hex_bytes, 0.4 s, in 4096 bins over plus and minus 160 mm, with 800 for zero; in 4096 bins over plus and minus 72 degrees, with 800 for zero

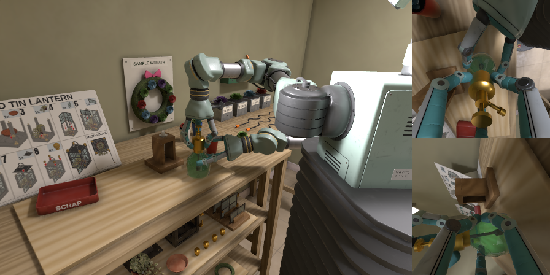R -12 374 792, -98 21 -1, 19 85 -50, 49, tips 0 -8 147, 9 3 147, -69 39 148. L -18 319 757, 0 100 0, 90 0 -43, 40, tips 0 28 147, 23 -14 146, -26 -13 147. Base. Camera 450, 1 37 93, 100 -2 0

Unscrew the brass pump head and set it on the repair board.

800800800800800800C308008008008008008008008008007FB80A7FB7FE7FF8AAA2A80085D8058527CA8047AF7D6805800800800
